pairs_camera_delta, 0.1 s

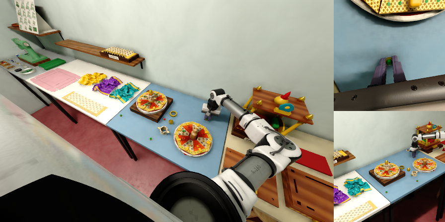R 290 56 806, 0 67 74, -94 -26 23, 15. Base. Camera 1452, 0 -67 -74

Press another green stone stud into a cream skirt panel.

position x=-3 y=-5 z=-10 rotation rx=+0.0 ry=+0.3 rz=+0.4 grip=-15 | base forward=+0 left=+0 turn_left=+0.0
